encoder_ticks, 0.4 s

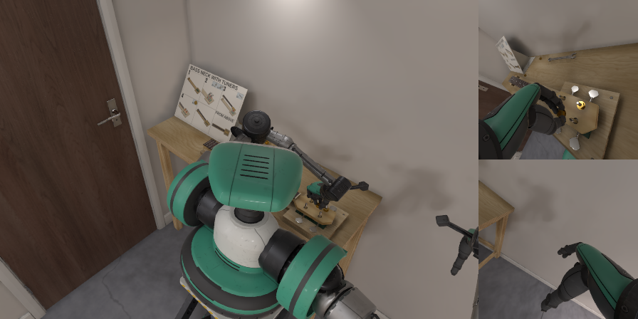R joints 95 103 -70 114 90 -71 12, 423 -459 1086, 0 -1 -100, 100 1 0, 96, tips 15 -11 123, 24 105 124, 6 105 125, -10 40 66, -21 39 59. L joints 116 5 -107 100 85 -103 144, 428 -21 968, 0 2 -100, -60 -80 -1, 9, tips 15 -36 124, 24 -59 125, 5 -60 125, -11 -43 56, -22 -42 51. Torso joints 250. Base. Camera -373 -349 1890, 56 51 -65, 67 -74 0
3134,3216,1257,3345,3074,1241,2186,96,15,-11,123,24,105,124,6,105,125,-10,40,66,-21,39,59,3362,2102,829,3187,3012,874,3684,9,15,-36,124,24,-59,125,5,-60,125,-11,-43,56,-22,-42,51,250,0,0,2048

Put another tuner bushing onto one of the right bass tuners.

3133,3217,1255,3344,3075,1244,2184,96,15,-12,123,23,106,124,6,106,125,-10,40,66,-21,39,59,3354,2081,836,3164,3009,873,3682,0,17,-54,118,22,-47,121,5,-50,120,-11,-43,56,-22,-42,51,250,0,0,2048
